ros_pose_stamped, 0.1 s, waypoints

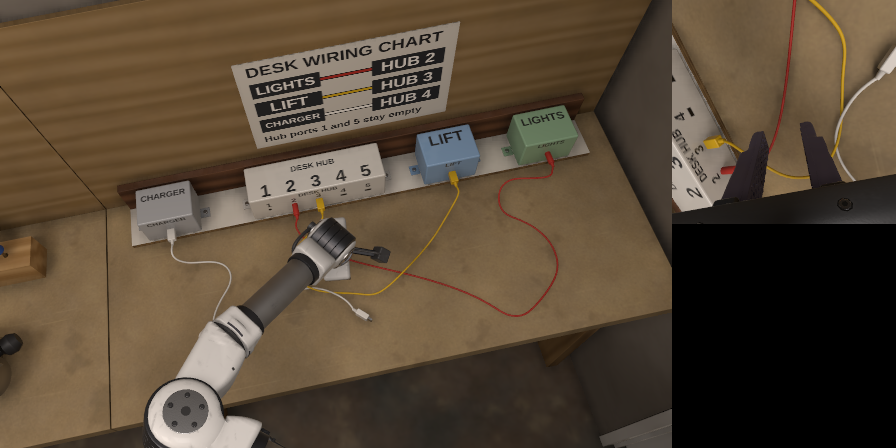R 765 -40 107, 31 -12 -94, -90 28 -33, 31. Base. Camera 299 71 1180, 44 -11 -89, -35 -93 -6
pose: {position: {x: 0.7653, y: -0.0401, z: 0.1066}, orientation: {x: -0.583, y: 0.795, z: -0.140, w: 0.090}}
gripper: {position: 0.0311}
base: {forward: 0.0000, left: 0.0000, turn_left: 0.000}

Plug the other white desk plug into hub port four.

pose: {position: {x: 0.7570, y: -0.0362, z: 0.1033}, orientation: {x: -0.568, y: 0.811, z: -0.134, w: 0.042}}
base: {forward: 0.0004, left: -0.0001, turn_left: 0.001}
